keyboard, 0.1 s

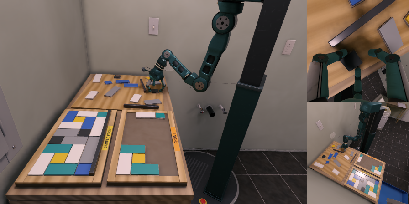R 39 535 1152, -4 96 27, 79 -14 59, 62, tips 0 -40 152, 33 19 153, -35 20 152. Base. Camera 565, 3 49 87, 100 -6 0

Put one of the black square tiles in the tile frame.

> d1 s1 x19 thumb 0 2 0 index 4 2 0 middle 1 -1 0
